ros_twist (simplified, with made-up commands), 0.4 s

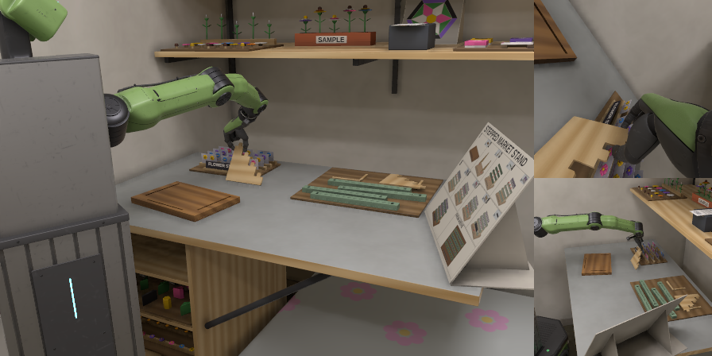R 435 -718 106, 20 -31 -93, 87 50 2, 18, tips 15 24 124, 15 71 125, 6 44 63, -10 42 56. Base. Camera -1167 144 559, 82 -50 -30, -53 -85 -3

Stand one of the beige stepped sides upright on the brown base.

twist: {linear: {x: -0.023, y: 0.041, z: 0.054}, angular: {x: 0.31, y: 0.18, z: 0.00}}
gripper: {position: 0.003}
thumb: {thumb_x: 0.000, thumb_y: 0.000, thumb_z: 0.000}
index: {index_x: 0.000, index_y: 0.000, index_z: 0.000}
middle: {middle_x: 0.000, middle_y: 0.000, middle_z: 0.000}
ring: {ring_x: 0.000, ring_y: 0.000, ring_z: 0.000}
cmd_vel: {linear: {x: 0.000, y: 0.000}, angular: {z: 0.000}}
